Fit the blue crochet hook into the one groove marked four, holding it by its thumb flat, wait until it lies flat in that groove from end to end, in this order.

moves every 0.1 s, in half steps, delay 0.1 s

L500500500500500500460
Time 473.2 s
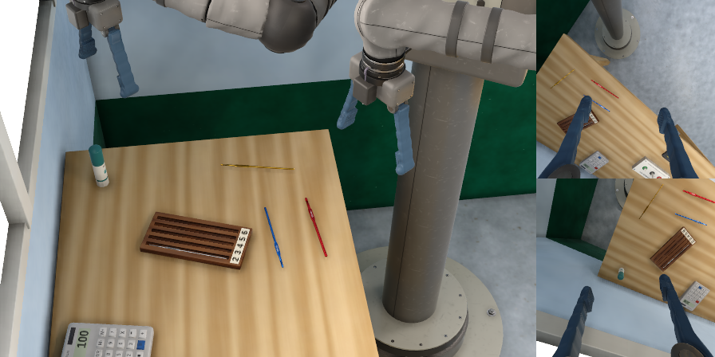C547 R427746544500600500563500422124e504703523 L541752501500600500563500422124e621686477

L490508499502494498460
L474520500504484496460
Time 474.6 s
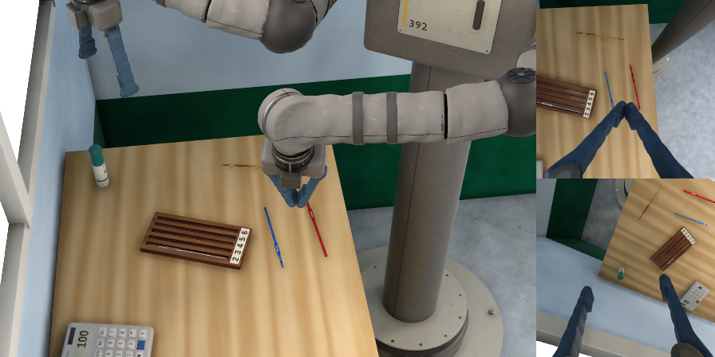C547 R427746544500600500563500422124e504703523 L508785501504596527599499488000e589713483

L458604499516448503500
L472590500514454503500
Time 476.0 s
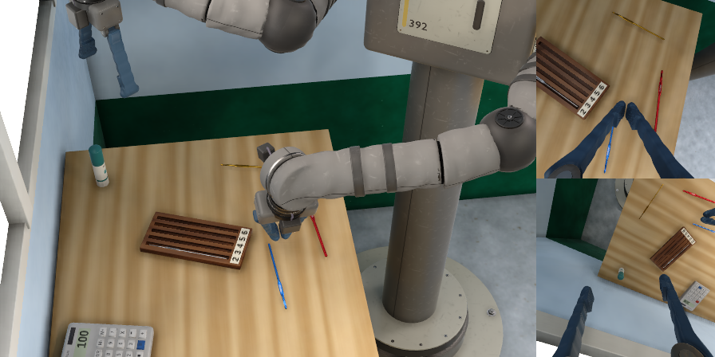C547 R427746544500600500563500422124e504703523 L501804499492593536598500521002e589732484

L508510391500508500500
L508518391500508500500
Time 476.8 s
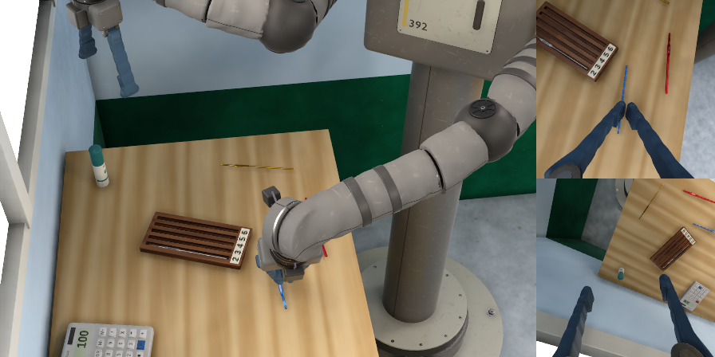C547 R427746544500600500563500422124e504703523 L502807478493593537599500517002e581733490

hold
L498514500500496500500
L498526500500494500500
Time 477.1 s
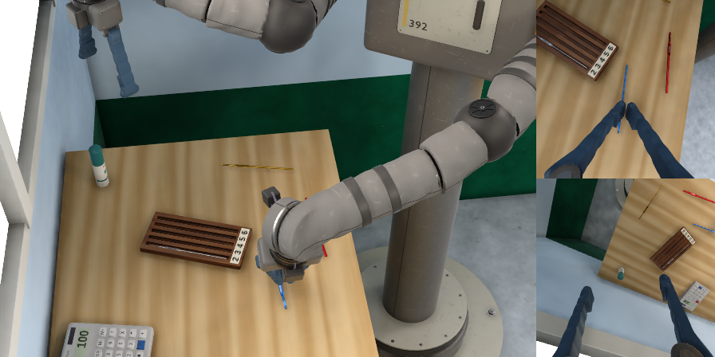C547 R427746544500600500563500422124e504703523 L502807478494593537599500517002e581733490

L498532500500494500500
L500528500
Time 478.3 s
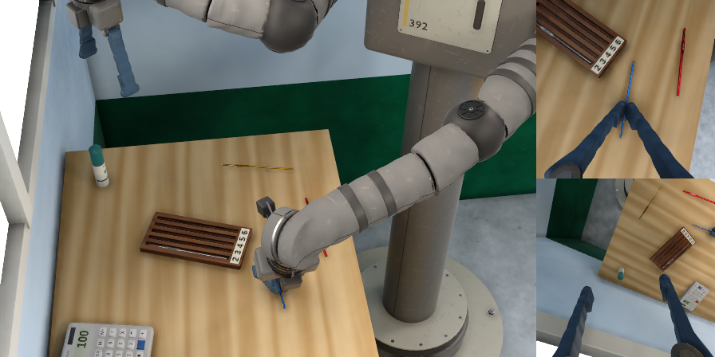C547 R427746544500600500563500422124e504703523 L500813477491593536597501523001e577736494

L490506499
L494496500500498502497
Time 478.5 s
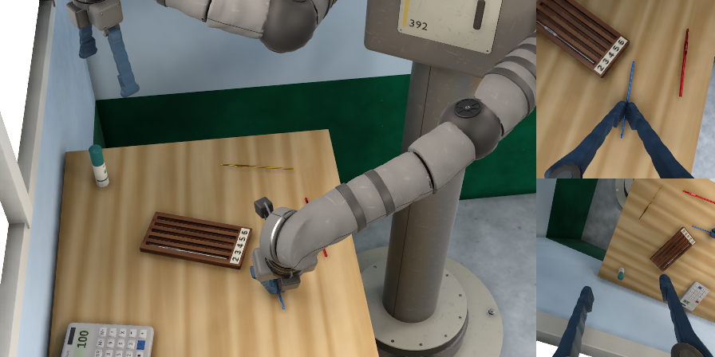C547 R427746544500600500563500422124e504703523 L499813477490593536597501524001e576737495

L496480500
L496466502
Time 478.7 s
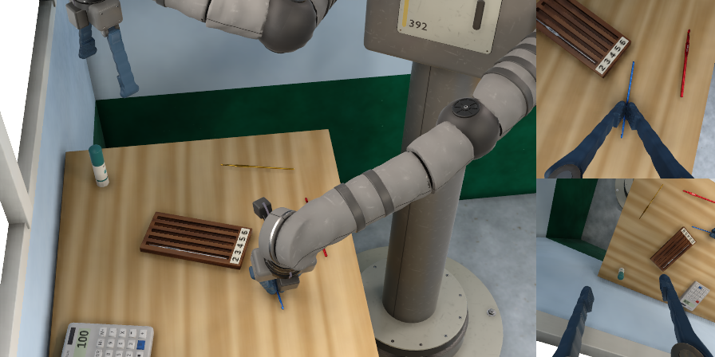C547 R427746544500600500563500422124e504703523 L498812477490593536597501524000e576737495

L498458500500500500506
L500458500
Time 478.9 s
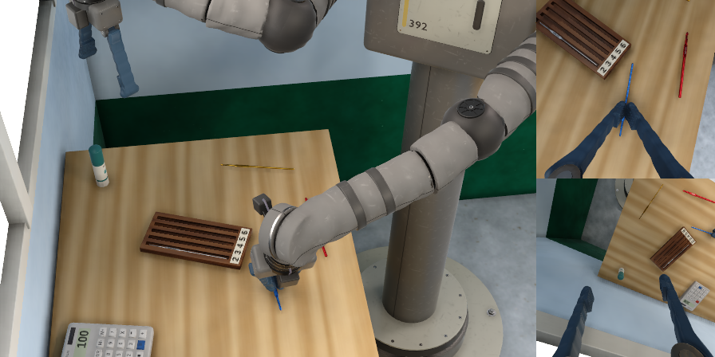C547 R427746544500600500563500422124e504703523 L498810477489593535597502524000e577735493

L500470500
hold
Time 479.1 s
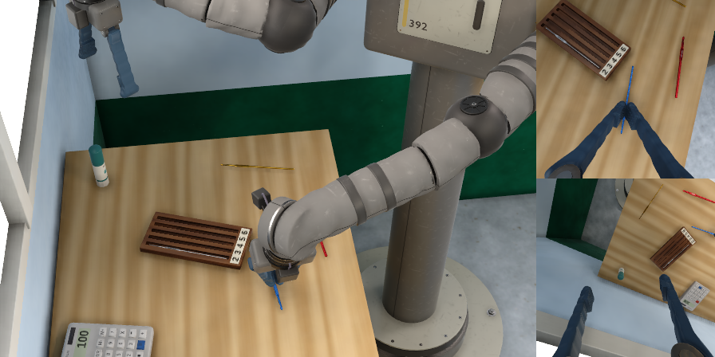C547 R427746544500600500563500422124e504703523 L498806477490593535597502524000e578733493

hold
hold
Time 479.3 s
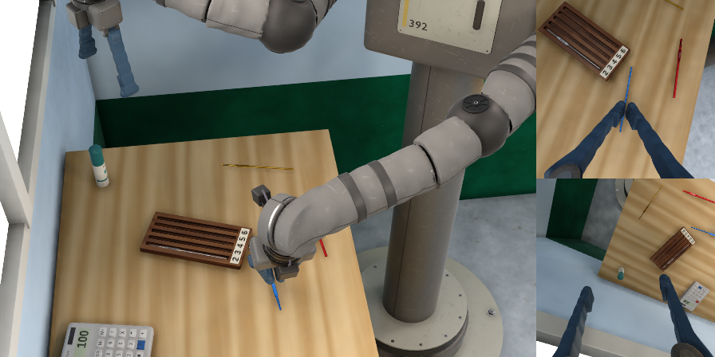C547 R427746544500600500563500422124e504703523 L498805477490593535597502524003e578732492

hold
hold
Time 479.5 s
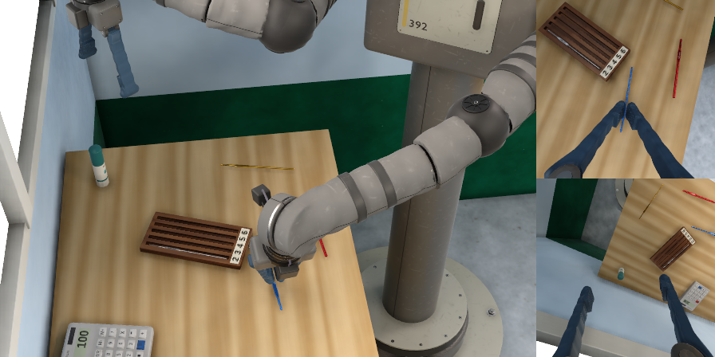C547 R427746544500600500563500422124e504703523 L498805477490593536597502524003e578732492

hold
hold
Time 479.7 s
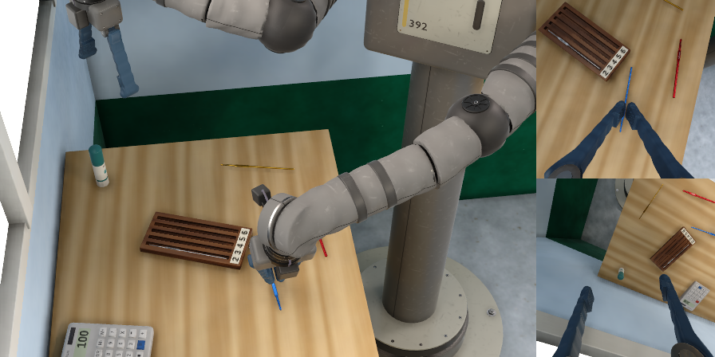C547 R427746544500600500563500422124e504703523 L498805477490593536597502524003e578732492

hold
hold
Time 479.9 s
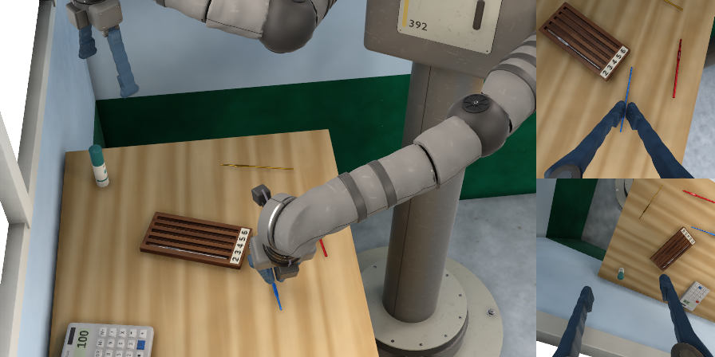C547 R427746544500600500563500422124e504703523 L498805477490593536597502524003e578732492

hold
L498502500500498500495
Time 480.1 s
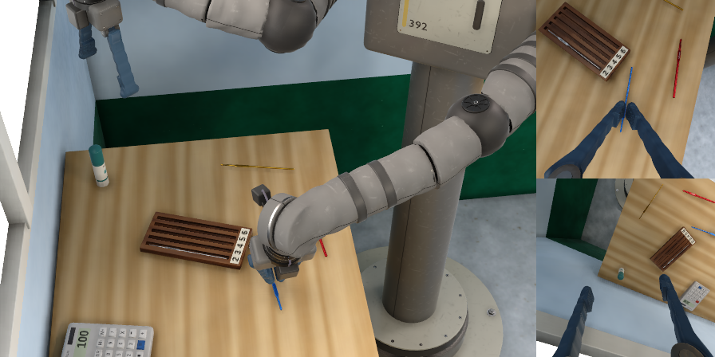C547 R427746544500600500563500422124e504703523 L498805477490593536597502524003e578732492

L496504498
L496508498498496500500
L494508498498496498500
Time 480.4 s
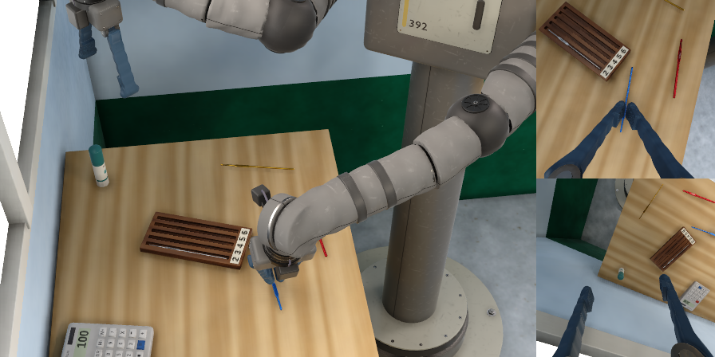C547 R427746544500600500563500422124e504703523 L498805477489593535597502525002e578732492

L494510498498494498500
L494510498498494498500
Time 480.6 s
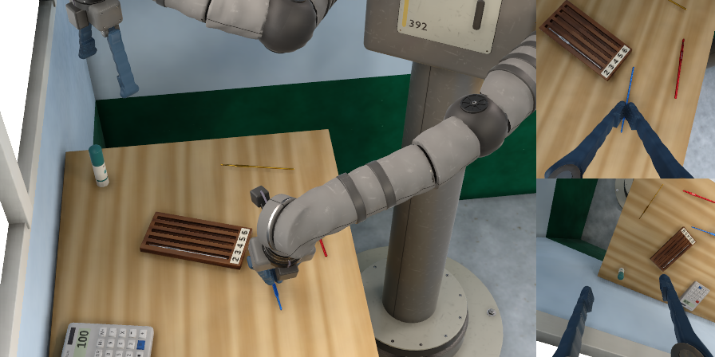C547 R427746544500600500563500422124e504703523 L498806477489593535597502526000e578732493

L496512498498494498500
L498512498498494498510
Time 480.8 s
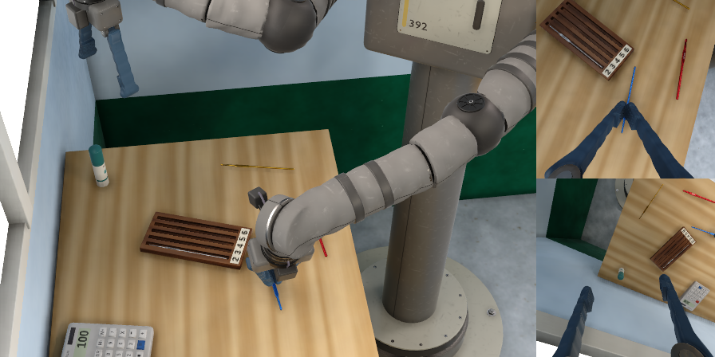C547 R427746544500600500563500422124e504703523 L497807477489593534596501527000e577733494

L498510500498494498506
L498508500498496498500
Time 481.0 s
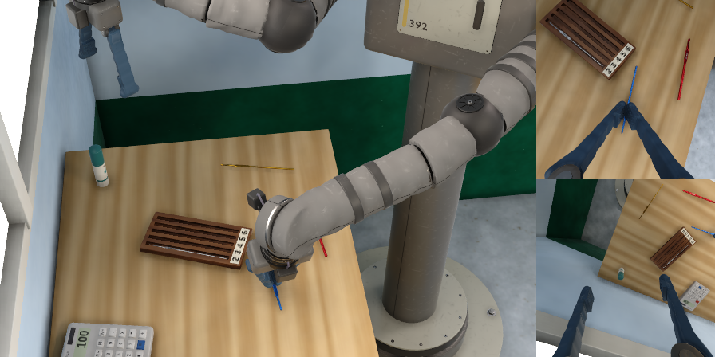C547 R427746544500600500563500422124e504703523 L497808477489594534596501529000e576733494

hold
hold
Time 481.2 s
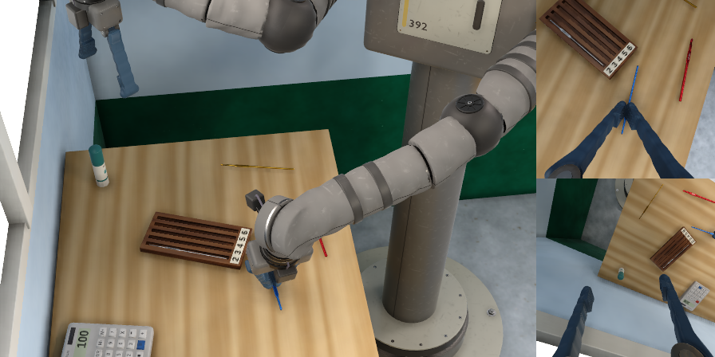C547 R427746544500600500563500422124e504703523 L497808477489594533595500530000e577734494

hold
hold
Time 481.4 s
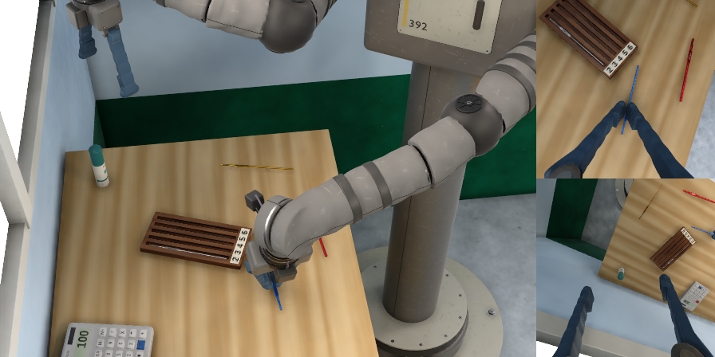C547 R427746544500600500563500422124e504703523 L497809477489594533595500530002e576734494

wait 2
L500510500
L500518500
L500522500
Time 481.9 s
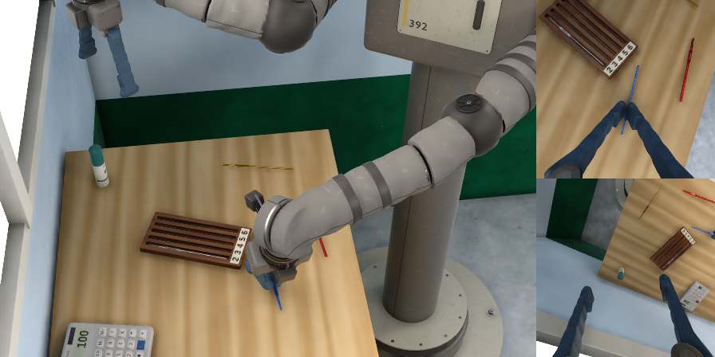C547 R427746544500600500563500422124e504703523 L497809477489594533595500530002e576734494

L500520500
L500516500
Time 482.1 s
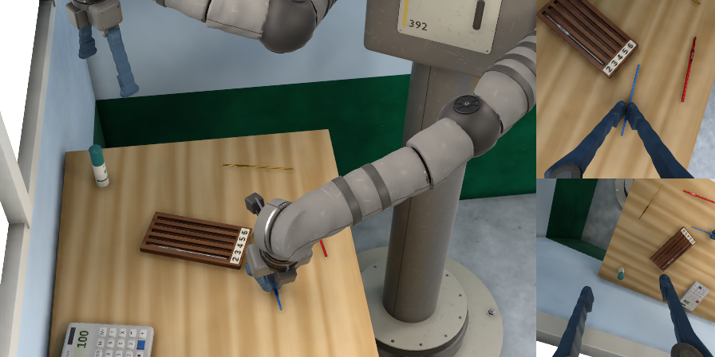C547 R427746544500600500563500422124e504703523 L497811477489594533595500530002e576735495

L500516500
L502514500
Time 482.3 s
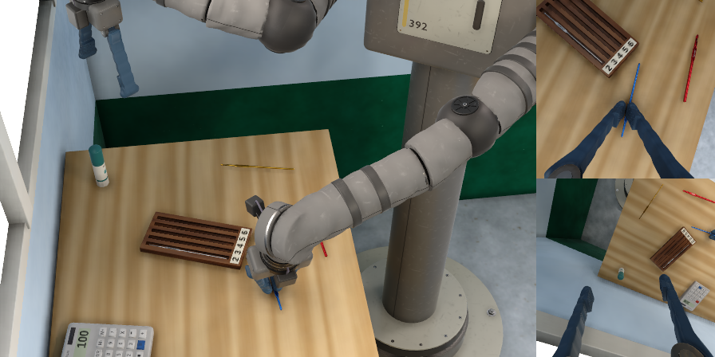C547 R427746544500600500563500422124e504703523 L497812477489594533595500530002e575736496

L506518502
L510518503
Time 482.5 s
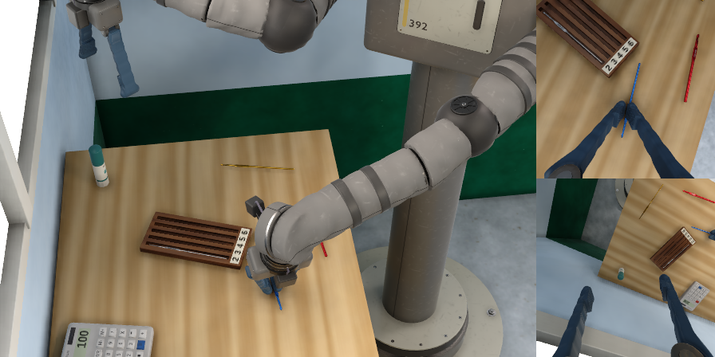C547 R427746544500600500563500422124e504703523 L497812477489594533595500530002e575736496

L514518503
L514516503
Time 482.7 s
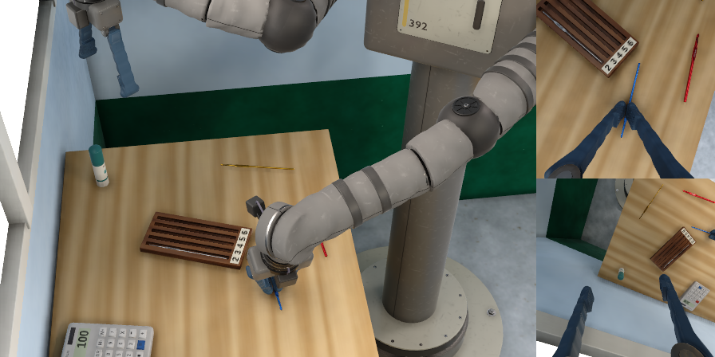C547 R427746544500600500563500422124e504703523 L497812477489594533595500530002e576736495

L514514503
L516514503
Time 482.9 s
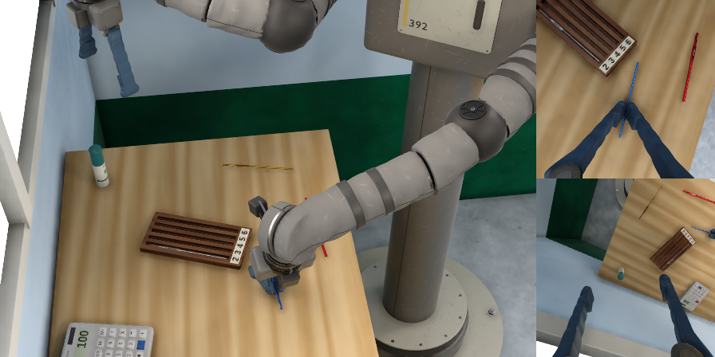C547 R427746544500600500563500422124e504703523 L498813477489594532595501530001e578736493

L516514503
L514514503500498498497
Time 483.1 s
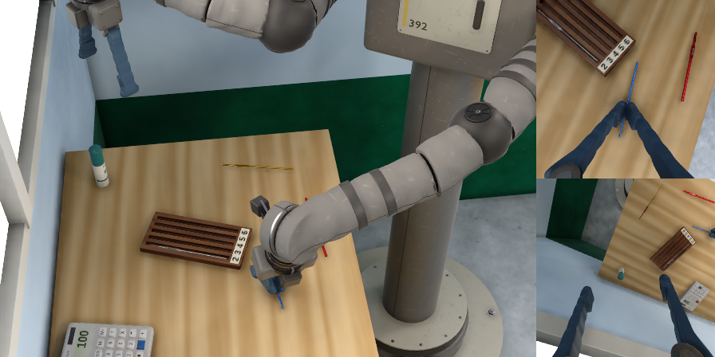C547 R427746544500600500563500422124e504703523 L499813477489594532595501530001e580736491

hold
hold
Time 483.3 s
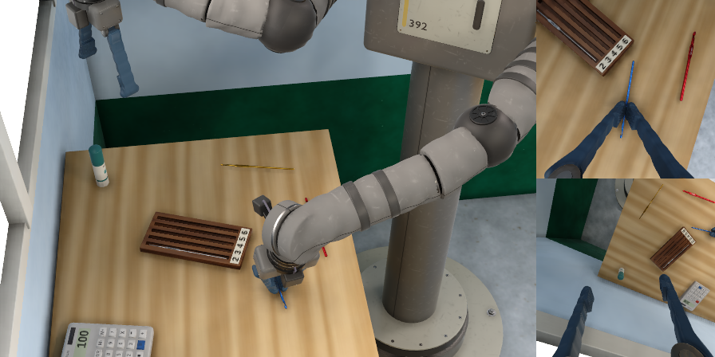C547 R427746544500600500563500422124e504703523 L499813477489594532595501530001e582735489

hold
L504514502502500500500
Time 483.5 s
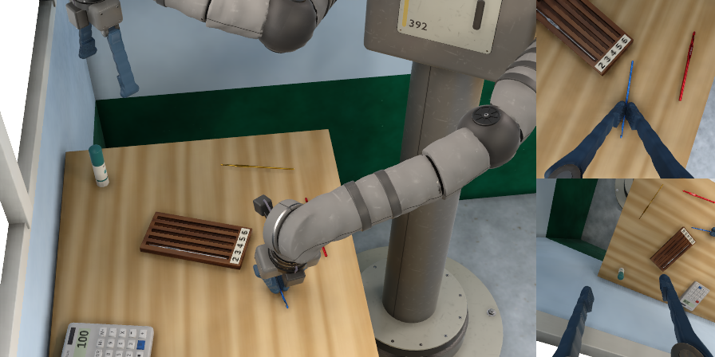C547 R427746544500600500563500422124e504703523 L500813477489594532595501531001e582735489

hold
hold
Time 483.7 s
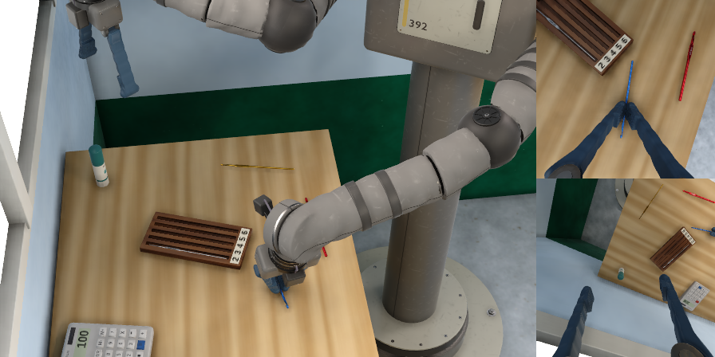C547 R427746544500600500563500422124e504703523 L500813477489594532595501531000e582735489

hold
L504504502
L504494502
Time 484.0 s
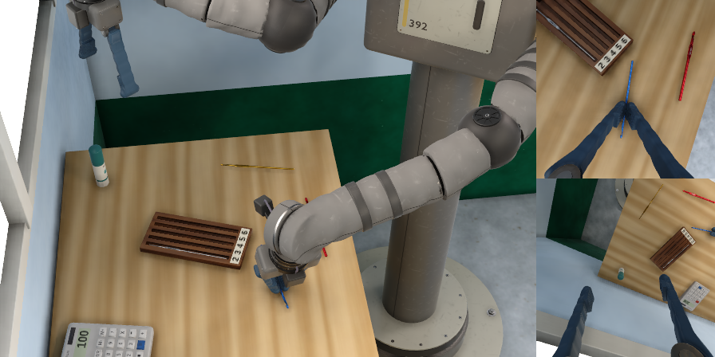C547 R427746544500600500563500422124e504703523 L500813477489594532595501531000e582735489

L504480502
L502466500
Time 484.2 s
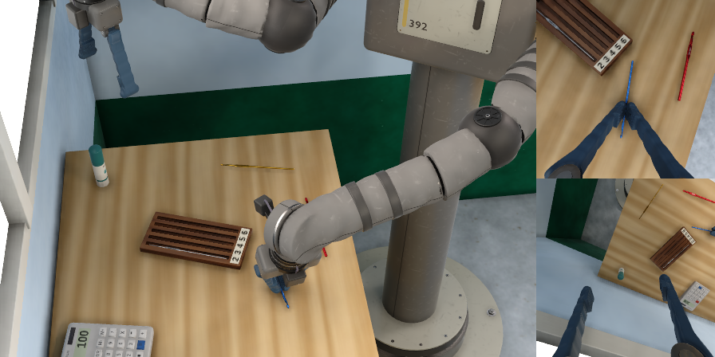C547 R427746544500600500563500422124e504703523 L500813478489594532595500531000e583735489

L500456500
L500458500
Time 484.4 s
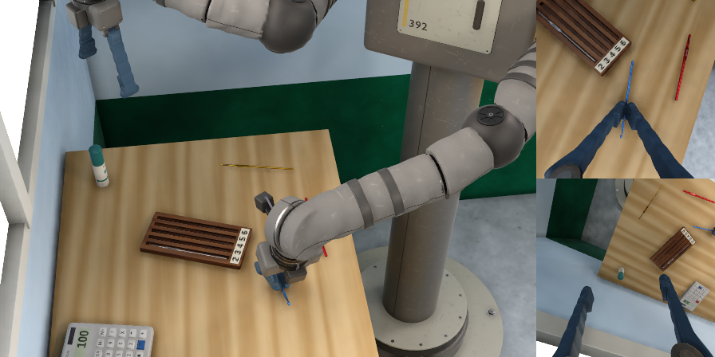C547 R427746544500600500563500422124e504703523 L500810477489594532595500531000e583734488

L500470500
hold
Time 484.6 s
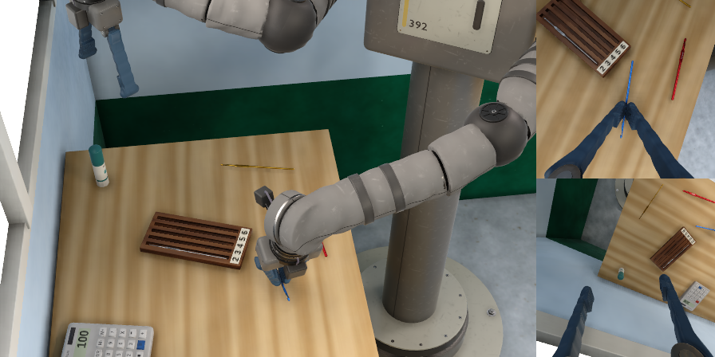C547 R427746544500600500563500422124e504703523 L500806477489594532595500531000e584732487

hold
hold
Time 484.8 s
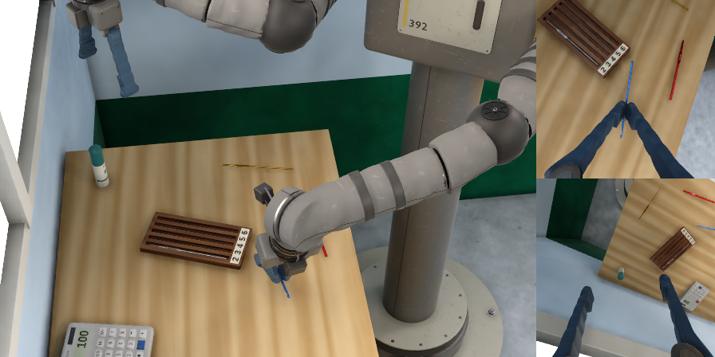C547 R427746544500600500563500422124e504703523 L500805478489594532595500531000e584731487

hold
L485492511496488502500
L468482522492474507500e529500480
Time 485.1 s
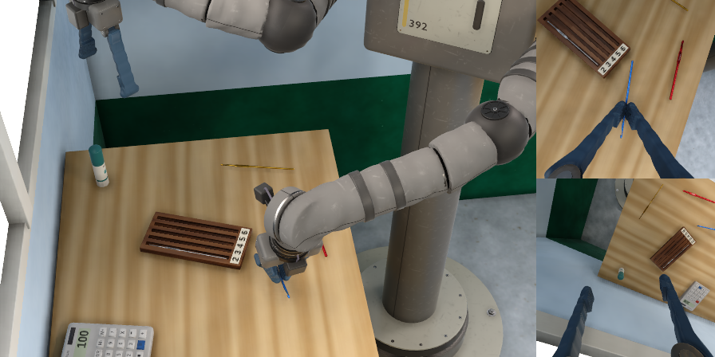C547 R427746544500600500563500422124e504703523 L500805477489594533595500531000e584731487

L443476540487456513500
L426474552481442519500
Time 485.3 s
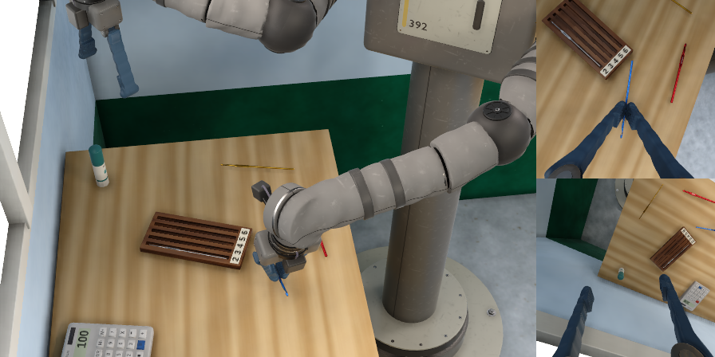C547 R427746544500600500563500422124e504703523 L499804479487594531594502535000e585730486

L410478563478432522500
L405482569476428522500
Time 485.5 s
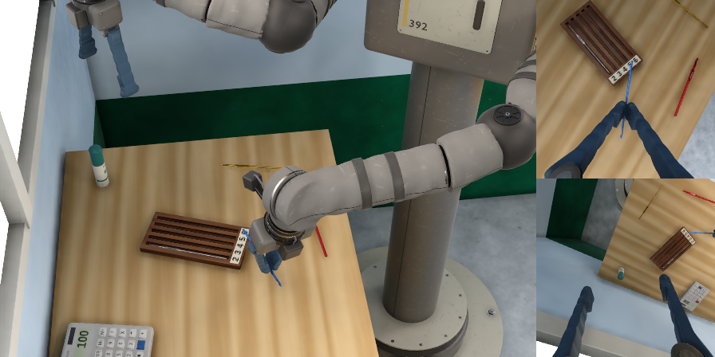C547 R427746544500600500563500422124e504703523 L494802482480595524588507548000e588731484

L401490571475426520500
L401498571473426518500
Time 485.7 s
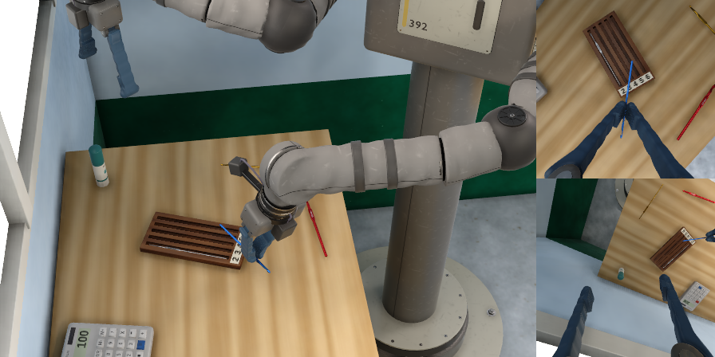C547 R427746544500600500563500422124e504703523 L486801487471595512576515563000e588730484

L405510569471428516500
L410518565471430512500
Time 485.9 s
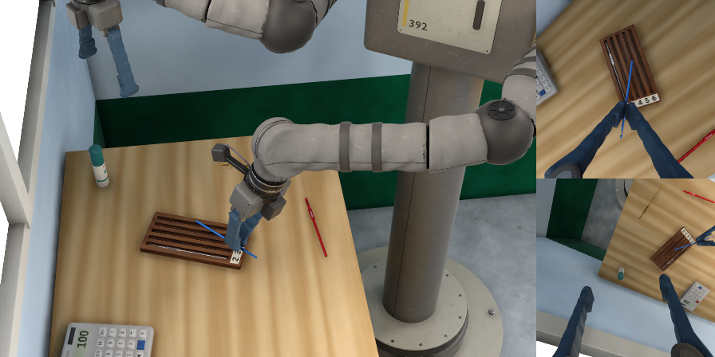C547 R427746544500600500563500422124e504703523 L479801493466594499562523575000e584729487

L430526551475440510500e411510595
L452528534478454508500e430520581
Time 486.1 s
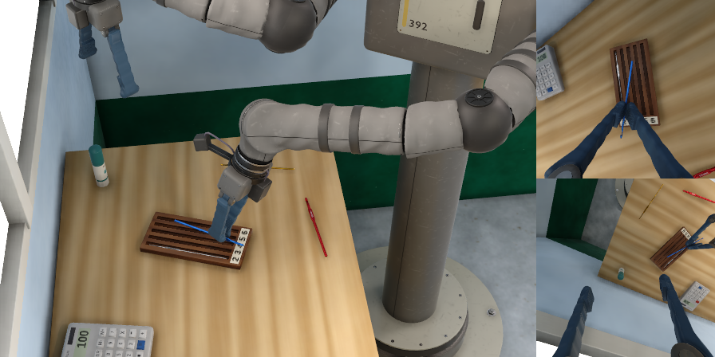C547 R427746544500600500563500422124e504703523 L471802498464592486546531583000e576729493

L475522516486472505500
L488512507492486503500
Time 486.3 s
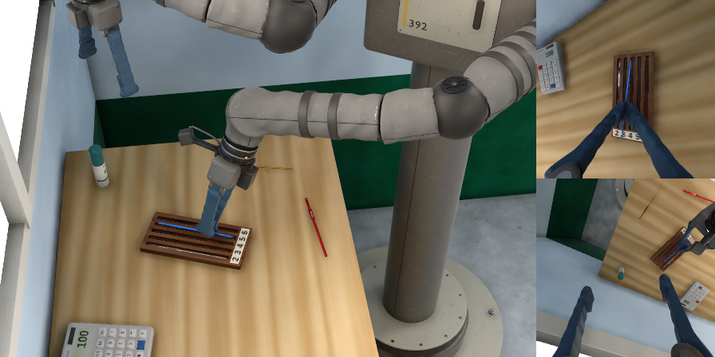C547 R427746544500600500563500422124e504703523 L467804502465590475533537587000e570730501

L496506502
hold
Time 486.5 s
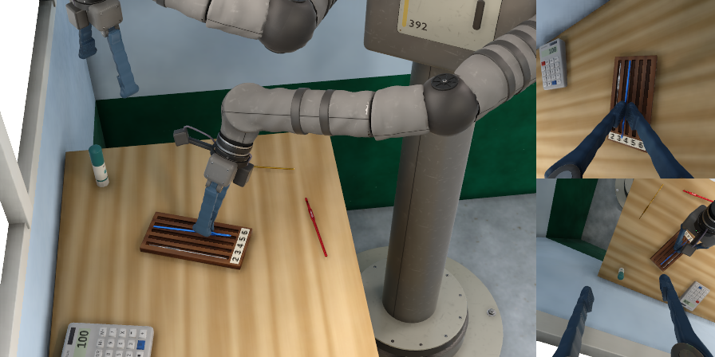C547 R427746544500600500563500422124e504703523 L465805502465589470528540587000e568731503

hold
hold
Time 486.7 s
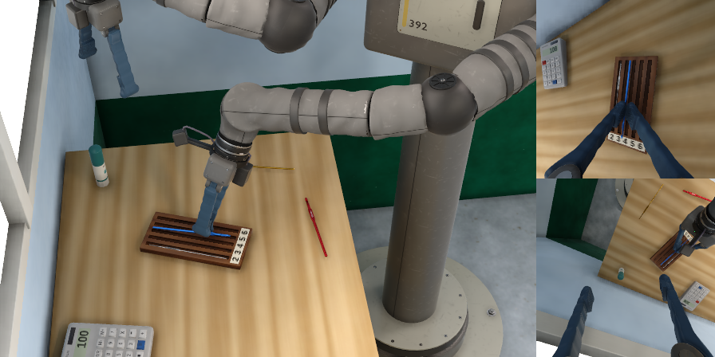C547 R427746544500600500563500422124e504703523 L465806502466589470527540587000e567731504

L500504500500504498500e500512502
L500508500500506496500e500522504
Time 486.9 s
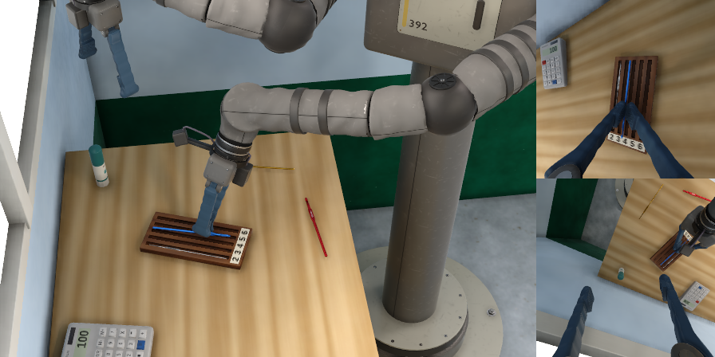C547 R427746544500600500563500422124e504703523 L465806502466589470527540587000e567731504

L500512500500506496500e500526504
L500512500e500522504
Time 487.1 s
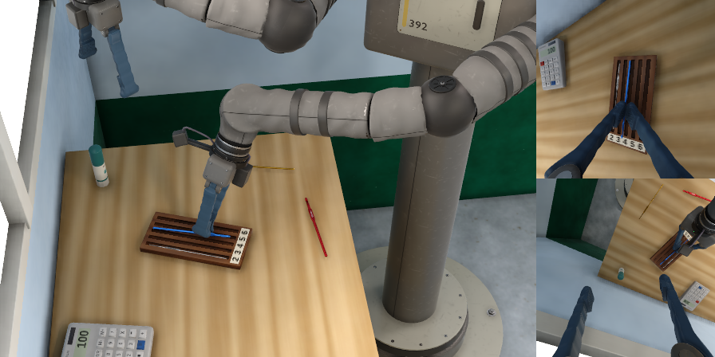C547 R427746544500600500563500422124e504703523 L465806502466589470529540587000e567733504

L500512500e500518504
L498510500
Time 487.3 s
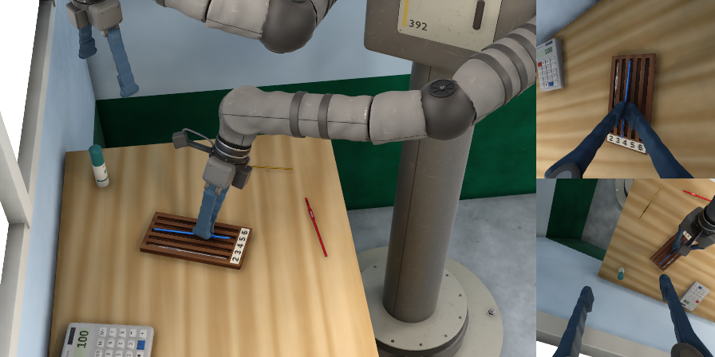C547 R427746544500600500563500422124e504703523 L465807503466589471530540587000e567735504

hold
L500504500
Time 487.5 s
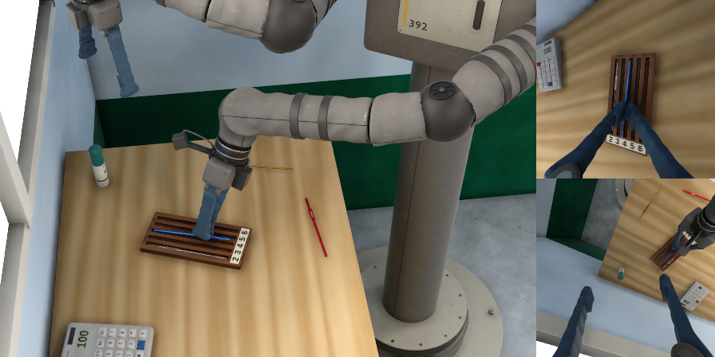C547 R427746544500600500563500422124e504703523 L465808502466589471530540587000e568736505

hold
hold
L500500500500500500505
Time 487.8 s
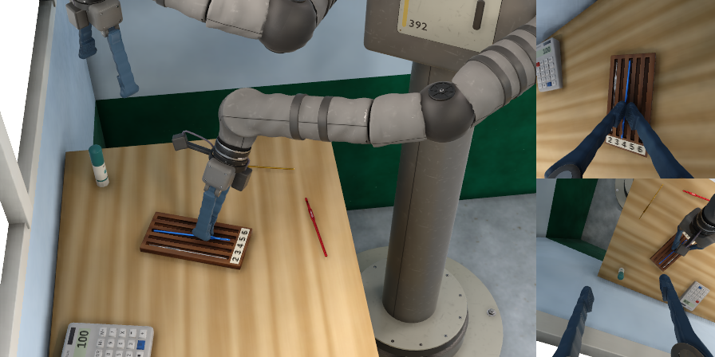C547 R427746544500600500563500422124e504703523 L465809502466589470530540586000e567736505

hold
L500494500
L502484500
